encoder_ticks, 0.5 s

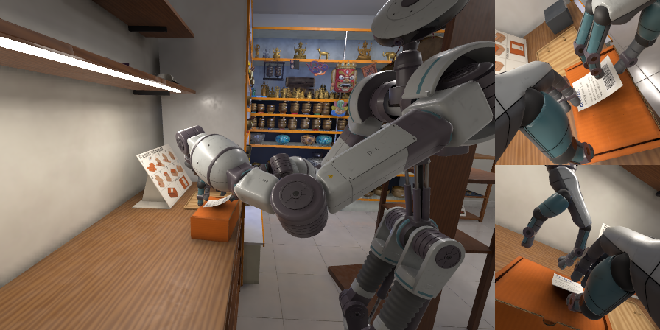R joints 22 36 -37 128 -17 -68 65, 618 -137 978, 53 6 -85, 84 -16 51, 20, tips 21 37 153, 29 78 154, 6 78 155. L joints 65 14 -51 79 66 -86 -39, 712 -70 983, -1 18 -98, -5 98 18, 69, tips 21 -13 153, 30 -103 155, 6 -103 154. Torso joints 555. Base. Camera 528 796 1316, 1 -98 -22, -100 -2 3
2295,2457,1627,3503,1852,1271,2786,20,21,37,153,29,78,154,6,78,155,2787,2205,1471,2945,2801,1065,1606,69,21,-13,153,30,-103,155,6,-103,154,555,0,0,2048

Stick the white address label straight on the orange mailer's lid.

2296,2457,1628,3502,1854,1273,2786,21,21,37,154,29,78,154,6,78,155,2772,2181,1456,2914,2779,1099,1595,69,21,-13,154,30,-103,155,6,-103,154,554,0,0,2048
